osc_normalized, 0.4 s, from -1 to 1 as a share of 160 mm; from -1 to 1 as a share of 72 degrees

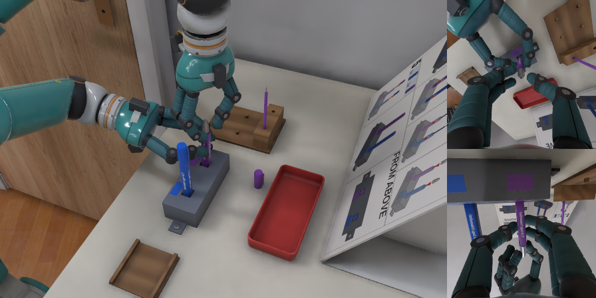R 496 313 81, 96 12 -25, -12 99 0, 7, tips 0 -13 145, 12 12 146, -12 12 146. L 509 312 133, -2 -3 -100, 54 84 -3, 17, tips 0 18 145, 12 -17 146, -12 -16 146. Camera 756 -166 638, -29 63 -72, 92 39 -3

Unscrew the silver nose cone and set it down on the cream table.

[0.000, 0.000, 0.000, 0.000, 0.000, 0.000, 1.00, 0.000, 0.000, 0.000, 0.000, 0.000, 0.000, 0.000, 0.000, 0.000, -0.023, -0.019, 0.004, -0.014, -0.016, -0.661, 0.73, 0.000, 0.000, 0.000, 0.000, 0.000, 0.000, 0.000, 0.000, 0.000]
